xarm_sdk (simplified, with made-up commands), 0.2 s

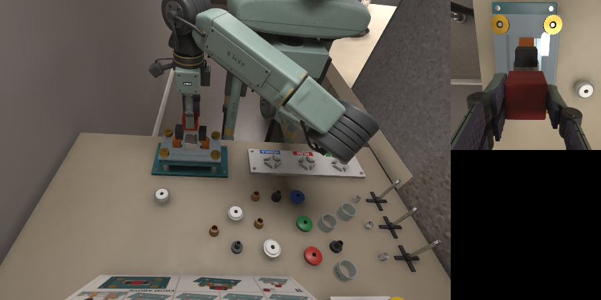R 389 -283 188, 0 1 -100, 100 0 0, 39. Base. Camera 862 -238 571, -68 8 -73, 2 100 9
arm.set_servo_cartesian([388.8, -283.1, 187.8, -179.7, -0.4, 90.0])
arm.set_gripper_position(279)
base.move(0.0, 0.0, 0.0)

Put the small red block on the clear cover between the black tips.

arm.set_servo_cartesian([388.5, -283.4, 179.5, -180.0, 0.0, 90.0])
arm.set_gripper_position(238)
